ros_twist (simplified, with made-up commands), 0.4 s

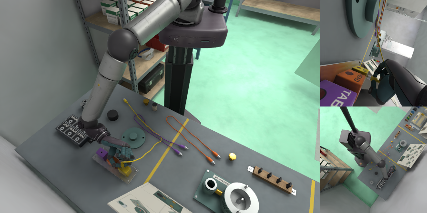R 599 -199 72, 88 29 -37, -30 95 3, 1, tips 17 35 105, 19 57 108, 7 45 62, -10 43 56, -22 42 51. Base. Camera 834 -36 752, -64 -6 -77, -9 100 0

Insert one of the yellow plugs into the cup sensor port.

twist: {linear: {x: 0.001, y: -0.003, z: -0.020}, angular: {x: -0.02, y: -0.01, z: -0.02}}
gripper: {position: 0.000}
thumb: {thumb_x: 0.000, thumb_y: 0.000, thumb_z: 0.000}
index: {index_x: 0.000, index_y: 0.000, index_z: 0.000}
middle: {middle_x: 0.000, middle_y: 0.000, middle_z: 0.000}
ring: {ring_x: 0.000, ring_y: 0.000, ring_z: 0.000}
little: {little_x: 0.000, little_y: 0.000, little_z: 0.000}
cmd_vel: {linear: {x: 0.000, y: 0.000}, angular: {z: 0.000}}
